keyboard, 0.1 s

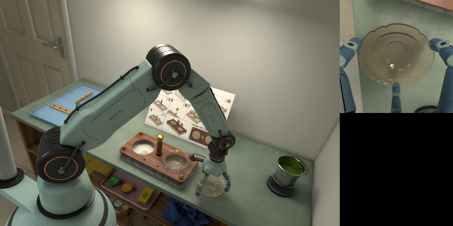R 222 786 657, 0 100 0, 73 0 68, 122, tips 0 -71 147, 59 34 147, -59 34 147. Base. Camera 831, 4 56 83, 100 -7 0

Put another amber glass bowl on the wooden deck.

> r2 x16
